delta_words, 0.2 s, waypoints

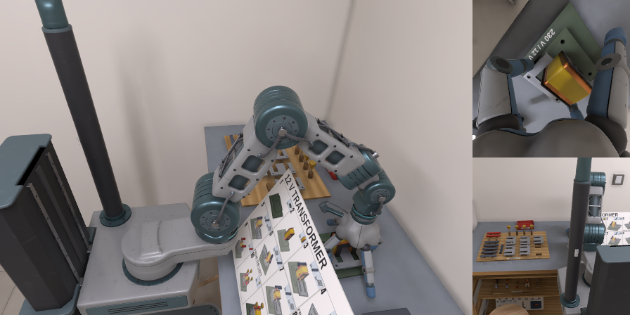R 322 722 520, 1 100 0, 98 -1 19, 91, tips 0 -55 157, 115 0 146, 0 55 158, -116 0 145. Base. Camera 764, 1 60 80, 100 -2 0

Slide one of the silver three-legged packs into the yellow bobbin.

R left 1 away 6 tipaway 0 close 15t500504500i497500502m500492499r503500503
